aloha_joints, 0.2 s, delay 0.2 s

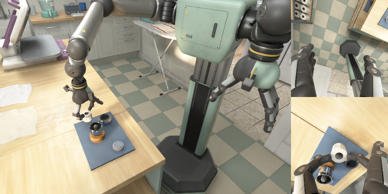R joints 102 26 -125 72 -65 19 -65, 633 -249 73, -1 -1 -100, -93 -37 1, 35, tips 0 -28 129, 23 92 138, 0 25 130, -23 92 138. L joints -27 137 38 113 -72 37 -124, 472 308 323, 0 0 -100, 0 -100 0, 126, tips 0 76 145, 23 -74 147, 0 -74 147, -23 -74 147. Torso joints 827. Base. Camera 911 363 619, -60 -54 -59, -67 74 1
[-0.468, 2.392, 0.660, 1.977, -1.258, 0.650, -2.169, 1.00, 0.000, 0.076, 0.145, 0.023, -0.074, 0.147, 0.000, -0.074, 0.147, -0.023, -0.074, 0.147, 1.772, 0.460, -2.184, 1.259, -1.126, 0.327, -1.139, 0.28, 0.000, -0.028, 0.129, 0.023, 0.092, 0.138, 0.000, 0.025, 0.130, -0.023, 0.092, 0.138, 0.827, 0.000, 0.000, 0.000]

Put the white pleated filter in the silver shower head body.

[-0.469, 2.393, 0.659, 1.975, -1.258, 0.650, -2.171, 1.00, 0.000, 0.076, 0.145, 0.023, -0.074, 0.147, 0.000, -0.074, 0.147, -0.023, -0.074, 0.147, 1.842, 0.372, -2.134, 1.232, -1.221, 0.390, -1.099, 0.16, 0.000, -0.023, 0.127, 0.023, 0.090, 0.139, 0.000, 0.016, 0.127, -0.023, 0.090, 0.139, 0.827, 0.000, 0.000, 0.000]
